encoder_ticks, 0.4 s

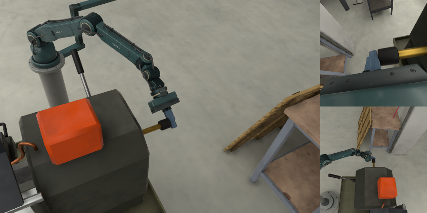R joints -14 58 58 25 12 16, 775 67 990, 78 -24 -58, -32 -95 -4, 0. Camera 1121 -510 1808, -40 55 -73, 76 65 7
1894,2710,2711,2332,2186,2231,0

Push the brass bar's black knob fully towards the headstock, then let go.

1857,2774,2573,2378,2262,2208,0
